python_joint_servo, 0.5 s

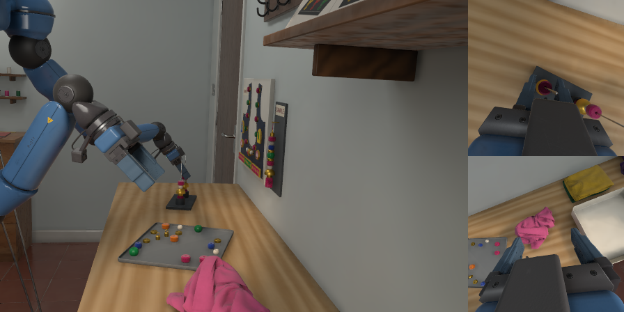R joints 3 10 138 2 -103 -1, 536 -230 316, 70 0 -71, 0 -100 0, 94. L joints 61 39 55 25 -69 -49, 476 757 113, 54 16 -82, 29 -96 0, 39. Torso joints 711. Camera 720 -1113 515, -2 99 -16, 100 3 5
right.servo_j([0.050, 0.174, 2.410, 0.037, -1.802, -0.026])
right.gripper.move(0.094)
left.servo_j([1.072, 0.673, 0.959, 0.442, -1.209, -0.850])
left.gripper.move(0.039)
torso.move(0.711)

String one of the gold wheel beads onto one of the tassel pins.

right.servo_j([0.051, 0.173, 2.409, 0.039, -1.802, -0.026])
left.servo_j([1.135, 0.506, 1.274, 0.447, -1.370, -0.841])
left.gripper.move(0.035)
